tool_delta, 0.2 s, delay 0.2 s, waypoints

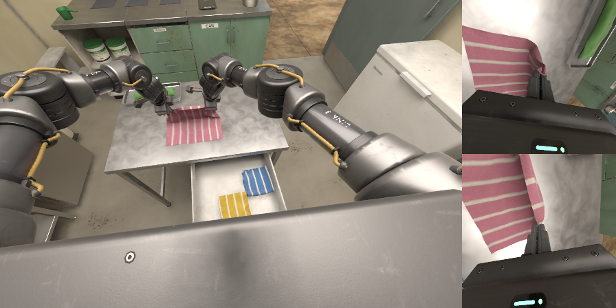R -114 573 599, -22 89 39, -12 -43 90, 2. L -300 573 576, -5 91 42, -12 -42 90, 2. Base. Head -7 60. Camera 1535, 0 87 50, 100 0 0

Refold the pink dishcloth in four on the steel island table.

R503471495506500501498 L503471495513500500498 B500500500 E501500
